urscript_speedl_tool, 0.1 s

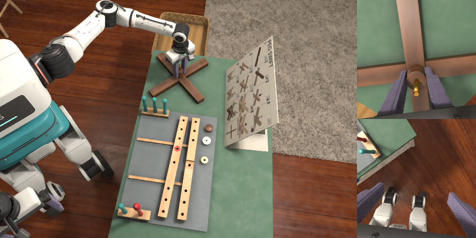R -371 844 124, 0 100 0, -78 0 -63, 128. L 32 1119 854, 1 100 0, -79 0 -62, 35. Base. Camera 1172, 2 88 47, 100 -2 0

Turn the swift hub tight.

speedl(in_tool([0.000, 0.000, 0.000, 0.00, 0.00, 0.00]), a=5) # right
rq_move(0) # right
speedl(in_tool([0.000, 0.000, 0.000, -0.02, 0.01, 2.08]), a=5) # left
rq_move(193) # left
set_base([0.000, 0.000, 0.00])
